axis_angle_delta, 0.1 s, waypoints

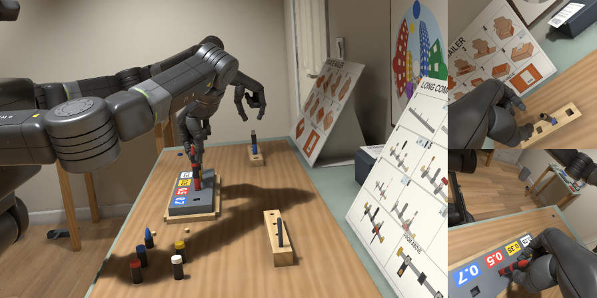R 494 -25 122, 0 0 -100, -52 85 0, 6, tips 15 31 124, 15 62 126, 6 43 74, -10 40 66, -22 39 59. L 644 294 140, 0 0 -100, -100 0 0, 13, tips 15 -27 124, 15 -67 125, 7 -43 74, -10 -40 66, -21 -39 59. Base. Camera 581 -996 371, -2 97 -24, 100 0 -10

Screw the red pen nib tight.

right position: -0.1 0.0 0.0; rotation: 0.00 0.03 -1.00 5.3; gripper: 0.0; thumb: 0.0 0.3 0.0; index: 0.0 -0.5 -0.1; middle: 0.0 0.0 0.0; little: 0.0 0.0 0.0
left position: 0.0 0.0 0.0; rotation: -0.18 0.05 0.98 0.3; gripper: 1.3; thumb: 0.0 -0.1 0.0; index: 0.0 0.1 0.0; middle: 0.0 0.0 0.0; ring: 0.0 0.0 -0.1; little: 0.0 0.0 0.0
base: 0.0 -0.1 0.0
